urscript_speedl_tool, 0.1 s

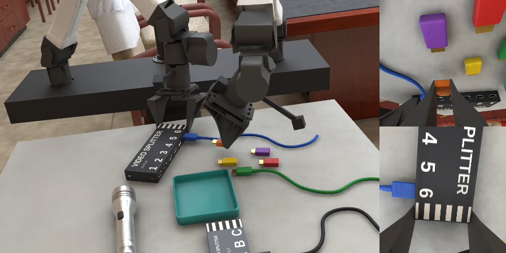R -95 494 936, -7 98 -21, -95 -1 32, 70. L 27 484 831, -58 80 13, -23 0 -97, 19. Camera 513, -5 47 88, 99 11 0

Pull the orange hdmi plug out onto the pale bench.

speedl(in_tool([0.001, 0.001, 0.000, 0.00, 0.00, 0.00]), a=5) # right
rq_move(52) # right
speedl(in_tool([0.044, 0.012, 0.043, 0.00, -0.02, -0.04]), a=5) # left
rq_move(224) # left
